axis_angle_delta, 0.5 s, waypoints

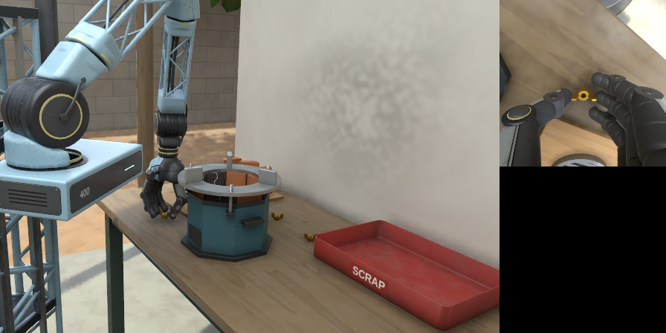R 146 459 35, -5 0 -100, -97 24 4, 33, tips 0 -28 176, 30 21 177, 0 29 179, -30 21 177. Base. Camera 679 -915 576, -19 95 -26, 98 21 5

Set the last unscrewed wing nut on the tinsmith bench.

position: 0.0 0.0 -1.0; rotation: 0.75 -0.66 0.06 0.2; gripper: 1.9; thumb: 0.0 0.4 -0.1; index: 0.0 0.1 0.0; middle: 0.0 -0.7 -0.2; ring: 0.0 0.0 0.0
base: 0.0 0.0 0.0
